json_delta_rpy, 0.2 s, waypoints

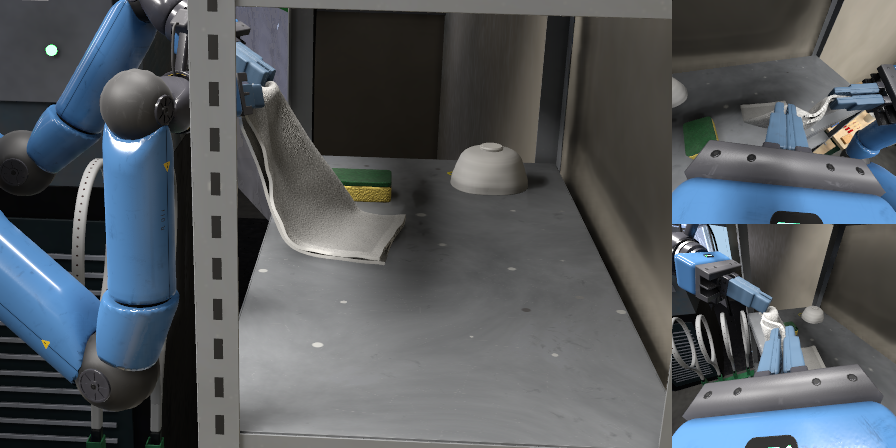R 435 -444 1575, 93 34 -16, 38 -88 28, 7. L 513 -370 1579, 18 -91 -38, -98 -19 0, 4. Camera -360 -1473 1885, 64 69 -34, 74 -67 2

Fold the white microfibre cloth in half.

{"right": {"position": {"x": -0.3, "y": -0.3, "z": 4.3}, "rotation": {"roll": 0.8, "pitch": 0.2, "yaw": -0.1}, "grip": 0.01}, "left": {"position": {"x": -0.9, "y": -0.4, "z": 3.6}, "rotation": {"roll": -0.1, "pitch": -0.1, "yaw": 0.0}, "grip": 0.00}}
